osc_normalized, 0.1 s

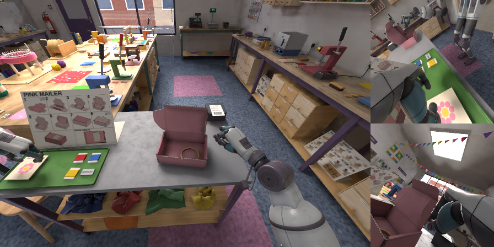R 617 -147 139, 68 40 -62, 54 30 78, 0, tips 20 48 154, 25 63 155, 9 54 93. L 548 700 60, -1 14 -99, -6 99 14, 25, tips 24 -27 133, 25 -89 135, 8 -54 93. Base. Head 0 42. Camera 198 0 602, 74 0 -67, 0 -100 0

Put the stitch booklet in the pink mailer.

[0.000, 0.000, 0.000, 0.000, 0.000, 0.000, 0.99, 0.000, 0.000, 0.000, 0.000, 0.000, 0.000, 0.000, 0.000, 0.000, 0.007, 0.009, -0.071, 0.000, 0.000, -0.014, 0.59, 0.000, 0.000, 0.000, 0.000, 0.000, 0.000, 0.000, 0.000, 0.000, 0.000, 0.000, 0.000, 0.000, 0.000]
